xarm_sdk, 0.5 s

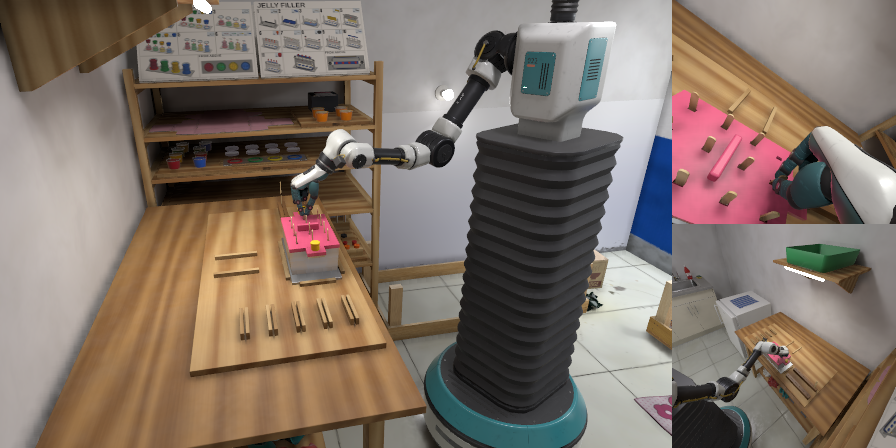R 603 -355 130, 8 0 -100, 87 -48 7, 0, tips 15 40 124, 16 52 126, 6 45 63, -10 43 56, -22 41 52. Base. Camera 1268 723 630, -54 -74 -39, -81 59 -2
arm.set_servo_cartesian([603.0, -355.1, 129.7, 176.1, -2.1, 61.1])
arm.set_gripper_position(0)
arm.move_thumb(14.9, 40.0, 124.4)
arm.move_index(16.5, 52.1, 125.8)
arm.move_middle(6.4, 45.3, 62.9)
arm.move_ring(-10.3, 42.8, 55.9)
arm.move_little(-21.6, 41.2, 51.7)
base.move(0.0, 0.0, 0.0)

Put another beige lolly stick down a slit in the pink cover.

arm.set_servo_cartesian([603.2, -354.6, 126.8, 176.0, -2.2, 61.1])
arm.move_thumb(15.9, 40.0, 124.4)
arm.move_index(16.5, 51.1, 125.8)
arm.move_middle(6.4, 45.4, 62.9)
arm.move_ring(-10.5, 43.1, 55.2)
arm.move_little(-21.1, 41.1, 52.0)
base.move(-0.2, -0.1, 0.0)
